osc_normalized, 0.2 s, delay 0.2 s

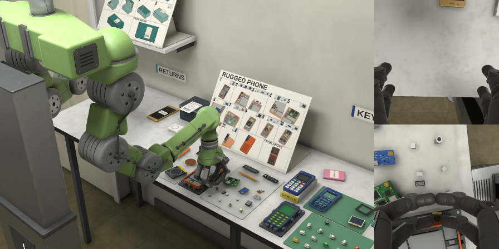R 435 -228 37, -5 -12 -99, -99 16 4, 0, tips 18 -8 130, 18 6 129, -18 12 131, -18 -12 132. L 531 357 165, 0 0 -100, 0 -100 0, 126, tips 18 74 147, 18 -74 147, -18 -74 147, -18 74 147. Base. Camera -617 -1088 1077, 63 59 -50, 66 -75 -3

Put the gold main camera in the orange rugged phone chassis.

[0.121, 0.144, -0.003, 0.015, 0.062, -0.505, 1.00, 0.000, 0.000, 0.000, 0.000, 0.000, 0.000, 0.000, 0.000, 0.000, 0.000, 0.000, 0.000, 0.002, 0.001, -0.001, 0.000, 0.000, 0.000, -1.00, 0.000, 0.000, 0.000, 0.000, 0.000, 0.000, 0.000, 0.000, 0.000, 0.000, 0.000, 0.000, 0.000, 0.000, 0.000]
